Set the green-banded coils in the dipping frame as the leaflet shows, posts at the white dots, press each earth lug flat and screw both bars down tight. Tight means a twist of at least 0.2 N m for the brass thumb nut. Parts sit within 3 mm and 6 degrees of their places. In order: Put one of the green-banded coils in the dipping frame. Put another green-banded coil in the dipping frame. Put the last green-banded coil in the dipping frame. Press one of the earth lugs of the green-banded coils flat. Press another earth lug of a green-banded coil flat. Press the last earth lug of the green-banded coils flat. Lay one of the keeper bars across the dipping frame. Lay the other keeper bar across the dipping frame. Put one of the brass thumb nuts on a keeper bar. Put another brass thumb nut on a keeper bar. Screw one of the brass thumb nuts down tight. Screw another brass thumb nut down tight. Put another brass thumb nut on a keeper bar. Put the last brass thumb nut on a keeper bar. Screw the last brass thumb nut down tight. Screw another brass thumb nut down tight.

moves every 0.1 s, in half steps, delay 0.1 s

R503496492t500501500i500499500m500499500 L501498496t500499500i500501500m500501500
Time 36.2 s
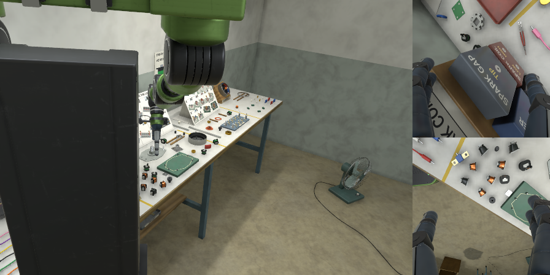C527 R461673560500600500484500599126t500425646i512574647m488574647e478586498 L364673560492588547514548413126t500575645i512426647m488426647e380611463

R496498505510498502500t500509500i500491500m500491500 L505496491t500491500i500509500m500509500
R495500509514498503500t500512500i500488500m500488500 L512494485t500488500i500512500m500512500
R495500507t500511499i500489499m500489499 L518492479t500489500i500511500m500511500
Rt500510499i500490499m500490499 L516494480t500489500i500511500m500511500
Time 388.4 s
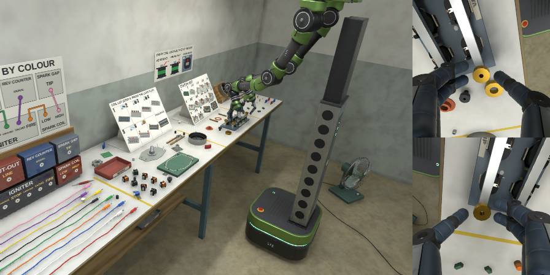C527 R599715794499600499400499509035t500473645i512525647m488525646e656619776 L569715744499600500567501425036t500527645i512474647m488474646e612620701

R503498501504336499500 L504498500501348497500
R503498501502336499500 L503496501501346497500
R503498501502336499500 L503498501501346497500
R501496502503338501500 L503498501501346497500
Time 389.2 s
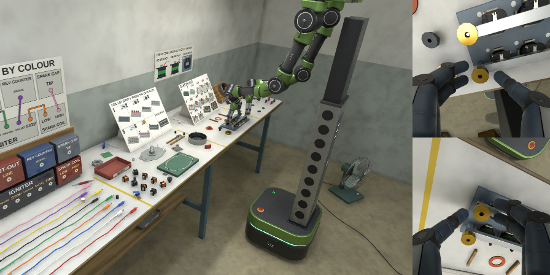C527 R599715794502600498507498400035t500473645i512525647m488525646e677627767 L569714745500600499570501571036t500527645i512474647m488474646e620626686

R498498501502352506500 L500498500503362501500
R498498501502370506500 L500498500503378503500
R496498501500386506500 L499498503503392503500
R496498501500408506500 L500498500501400504500
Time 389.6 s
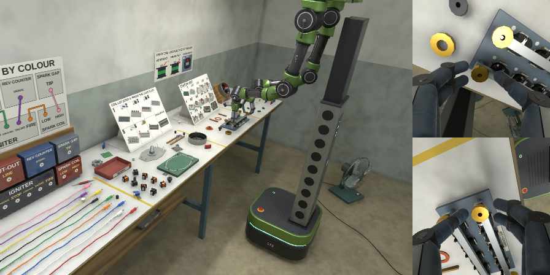C527 R599715794503600499580498440035t500473645i512525647m488525646e691629766 L569714745501600499498501600036t500527645i512474647m488474646e632629677

R497498503500440504500 L500500500501400502500
R499498503501468504500 L500500500501400502500
L501500502503414503500
L501498502503442503500
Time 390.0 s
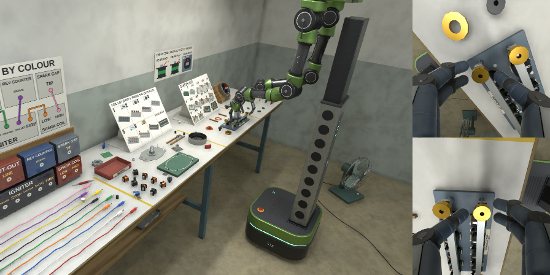C527 R598715795501600500593499463035t500473645i512525647m488525646e692629766 L569715745501600499448502586036t500527645i512474647m488474646e636629674

hold
hold
hold
hold
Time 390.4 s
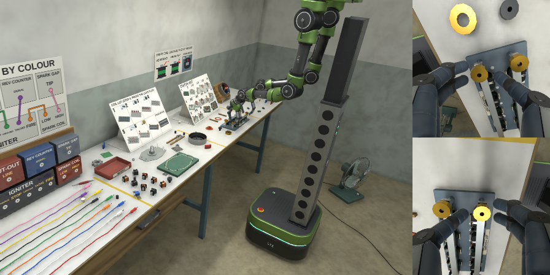C527 R598715795501600500593499463035t500473645i512525647m488525646e692629766 L569715745500600500438500578036t500527645i512474647m488474646e637629673

hold
Rt500504500i500495500m500496500 Lt500496500i500505500m500504500
R502498499500502500500
Rt500504500i500495500m500496500 L502500499500502500500t500496500i500505500m500504500
Rt500504500i500495500m500496500 Lt500496500i500505500m500504500
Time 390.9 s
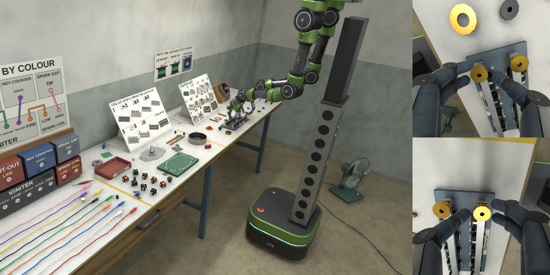C527 R598715795501600500593499463028t500476645i512521647m488522646e692629766 L569715745500600500438500578029t500524645i512478647m488477646e637629673

R502498499500502500500t500504500i500495500m500496500 Lt500496500i500505500m500504500
R500498500500506500500t500504500i500495500m500496500 L500498500500506500500t500496500i500505500m500504500
R502500499500526500500t500504500i500495500m500496500 L502498499500526500500t500496500i500500499m500504500
R502500499500552500500t500499500i500498500m500496500 L502498499500552500500t500496500i500500499m500504500
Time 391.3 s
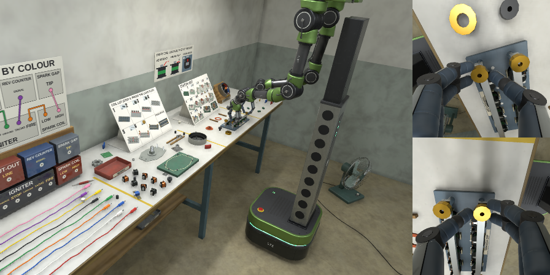C527 R598715795501600500591499459020t500480645i512516647m488518646e692629766 L569715745500600500441500581021t500519645i512481647m488482646e636629673

R502500499500582500500t500502499i500498499m500499499 L502498499500582500500t500501500i500502499m500499500
R502500499503604501500t500506498i500496498m500497499 L503500501500602500500t500497498i500505499m500501499
R500498500503622501500t500510497i500495498m500496498 L503498501502622499500t500493497i500507498m500504498
R501498502503638501500 L503498501502638499500t500491497i500507498m500506498
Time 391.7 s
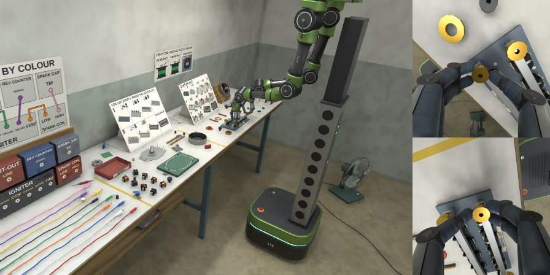C527 R599715795501600499568498427018t500480645i512514646m488517646e690629766 L569715745500600498476502597019t500519645i512483646m488483646e635629674

R501498502503650501500m500496499 L503498501504652499500t500493498m500504499
R503498501504658500500 L503498501504658499500t500495499i500505499
R502496499504662499500i500494498m500495498 L503496501504662499500t500494498
R502496499504664499500 L502496499502662499500t500493498i500507498m500504499
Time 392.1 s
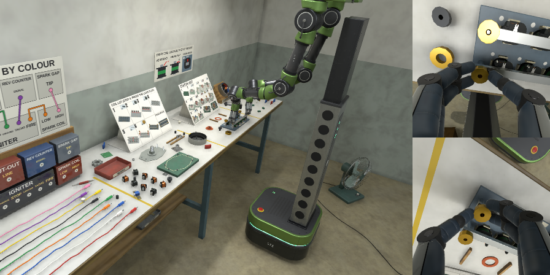C527 R599715795500600499497499400017t500482645i512515646m488517646e680627767 L569715745499600499553501585018t500518645i512483646m488483646e626628681

R502498499501664497500 L502498499499664498500
R502498499501664497500 L502498499499664498500m500505499
R504496499499662498500 L502498499497664499500
R504496499499662498500 L502496499497662499500
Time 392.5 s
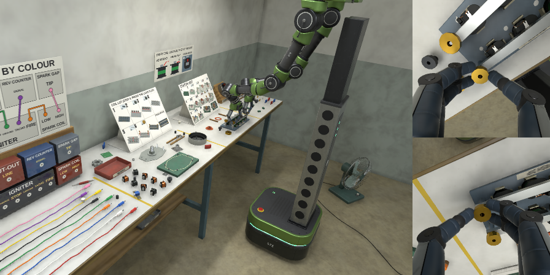C527 R599715794499600500421500438017t500482645i512515646m488517646e664623770 L569715744499600501599501514017t500518645i512484646m488484646e615624690

R504496499499662498500 L501498497497662499500
R502498499497664499500 L499498498497662499500
R502498499497664499500 L499498498496664501500
R502498499497664499500 L500498500496664501500
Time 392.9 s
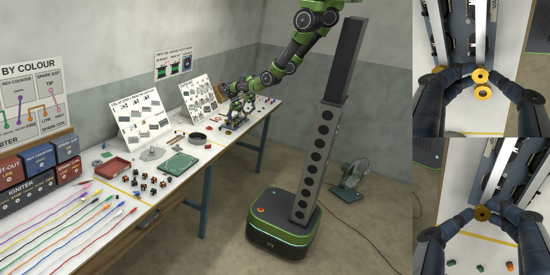C527 R599715794500600502405499530017t500482645i512515646m488517646e655618777 L569715744500600502568501426017t500518645i512484646m488484646e611620700

R502498499496664500500 L500498500497664503500
R502498499496664501500 L500498500497664503500
R502498499496664501500 L498498501499664503500
R502498499499666503500 L498498501500664504500
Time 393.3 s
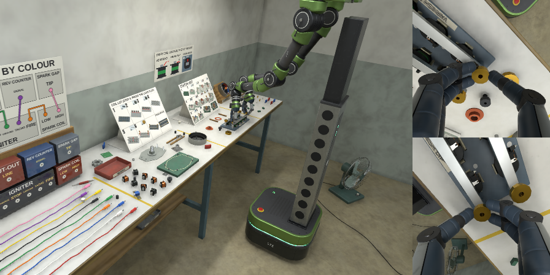C527 R598715794501600502452499587017t500482645i512515646m488517645e660620779 L569715744501600501499501400017t500518645i512484646m488484646e616622700

R502498499499666503500 L498498501500664504500
R502498499499666503500 L499498503500666504500
R502498499497664503500 L499498503500666506500
R502498499500664504500 L499498503502666506500
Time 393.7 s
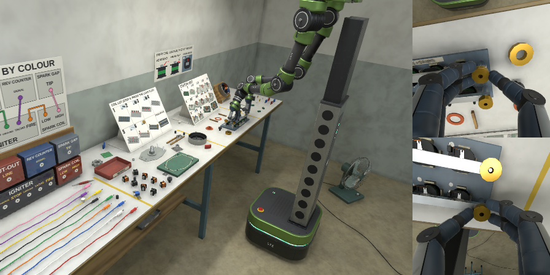C527 R598715794502600502536498593017t500481645i512515646m488516645e674625776 L569715744503600500423502436017t500518645i512484646m488484646e625626690

R502498499500658504500 L499498503502658506500
R502498499500646506500 L499496503502646506500
R502498499500632506500m500497499 L501498504504632505500
R500498500502616506500 L501498504504616505500
